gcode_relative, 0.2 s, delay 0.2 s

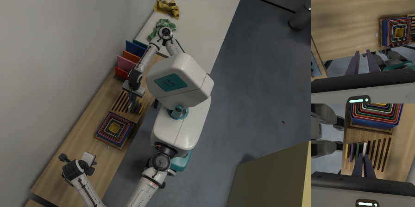R 348 -94 969, 0 12 -99, 100 -3 0, 7. L 345 365 1088, 0 -21 -98, 0 -98 21, 24. Base. Camera 94 427 2172, 9 -43 -90, -91 -39 10

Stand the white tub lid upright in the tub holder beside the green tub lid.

T1 G91 G1 X-0.4 Y-0.5 Z-0.3 A-0.2 B-0.1 C0.0 S21.9
